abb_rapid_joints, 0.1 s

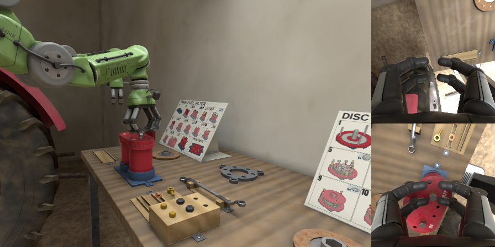R joints -27 -6 57 56 119 139 -47, 483 -33 967, 4 -13 -99, -95 -31 0, 18, tips 19 -17 130, 18 17 131, -18 17 131, -18 -16 130. L joints 30 14 61 31 50 -134 96, 529 458 1032, 0 0 -100, -24 -97 0, 15, tips 19 15 131, 18 -16 131, -18 -15 131, -18 16 131. Torso joints 822. Base. Camera 195 -734 1109, 54 83 -14, 84 -54 2
T_ROB_R: MoveAbsJ [-26.7,-6.4,57.0,56.4,118.9,138.6,-46.9], vmax, fine, tool0;
T_ROB_R: g_MoveTo 18.2;
T_ROB_R: Set_thumb [18.8,-17.3,130.3];
T_ROB_R: Set_index [18.4,17.0,130.7];
T_ROB_R: Set_middle [-18.4,16.5,130.8];
T_ROB_R: Set_ring [-18.4,-16.4,130.4];
T_ROB_L: MoveAbsJ [30.2,14.4,60.8,30.5,50.0,-134.4,96.1], vmax, fine, tool0;
T_ROB_L: g_MoveTo 15.0;
T_ROB_L: Set_thumb [18.7,15.5,130.7];
T_ROB_L: Set_index [18.4,-15.5,131.0];
T_ROB_L: Set_middle [-18.4,-15.4,130.6];
T_ROB_L: Set_ring [-18.4,15.7,130.8];
Set_torso [821.8];
Set_base [0.0,0.0,0.0];

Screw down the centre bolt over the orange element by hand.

T_ROB_R: MoveAbsJ [-26.7,-6.2,56.3,56.7,119.5,137.9,-46.3], vmax, fine, tool0;
T_ROB_R: g_MoveTo 12.4;
T_ROB_R: Set_thumb [18.8,-13.2,130.3];
T_ROB_R: Set_index [18.4,13.0,130.6];
T_ROB_R: Set_middle [-18.4,12.5,130.8];
T_ROB_R: Set_ring [-18.4,-12.5,130.4];
T_ROB_L: g_MoveTo 15.1;
T_ROB_L: Set_thumb [18.7,15.9,130.7];
T_ROB_L: Set_index [18.4,-15.6,130.9];
T_ROB_L: Set_middle [-18.4,-14.7,130.6];
T_ROB_L: Set_ring [-18.4,15.8,130.8];
Set_base [0.0,-0.1,0.0];
